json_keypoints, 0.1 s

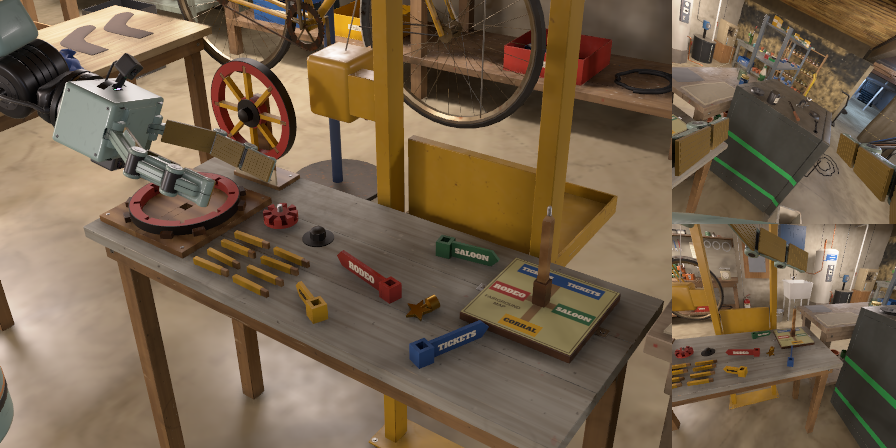R 266 -676 493, 25 -92 -29, -89 -34 32, 167. Base. Camera -330 -1364 970, 64 57 -52, 64 -76 -5
{"arm": {"points": [235.6, -565.2, 528.5, 348.5, -644.3, 463.8, 182.5, -707.8, 523.1]}, "base": [0.0, 0.0, 0.000]}

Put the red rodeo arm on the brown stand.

{"arm": {"points": [277.4, -552.7, 503.2, 381.5, -631.8, 437.0, 231.5, -690.8, 485.9]}}
